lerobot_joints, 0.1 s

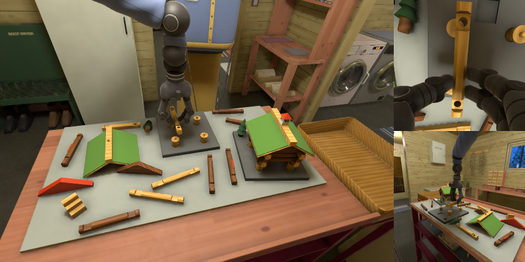R joints 98 29 -111 113 -72 0 66, 666 -78 126, 0 0 -100, -30 95 0, 13, tips 0 -19 176, 15 17 178, -15 17 178. Torso joints 816. Base. Camera 1296 -7 617, -76 1 -65, -2 100 5
{"j1.pos": 98.1, "j2.pos": 28.6, "j3.pos": -110.7, "j4.pos": 113.2, "j5.pos": -71.8, "j6.pos": -0.1, "j7.pos": 66.0, "grip.pos": 9, "thumb_x.pos": 0.0, "thumb_y.pos": -18.9, "thumb_z.pos": 176.1, "index_x.pos": 15.2, "index_y.pos": 16.8, "index_z.pos": 177.9, "middle_x.pos": -15.2, "middle_y.pos": 16.7, "middle_z.pos": 177.8, "t1.pos": 816.5, "forward.pos": 0.0, "left.pos": 0.0, "turn_left.pos": 0.0}

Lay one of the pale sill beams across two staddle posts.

{"j1.pos": 97.5, "j2.pos": 29.5, "j3.pos": -111.3, "j4.pos": 112.5, "j5.pos": -71.2, "j6.pos": -1.0, "j7.pos": 65.4, "grip.pos": 0, "thumb_x.pos": 0.0, "thumb_y.pos": -9.6, "thumb_z.pos": 172.4, "index_x.pos": 15.2, "index_y.pos": 9.5, "index_z.pos": 175.3, "middle_x.pos": -15.2, "middle_y.pos": 9.6, "middle_z.pos": 175.2, "t1.pos": 817.0, "forward.pos": 0.0, "left.pos": 0.0, "turn_left.pos": 0.0}
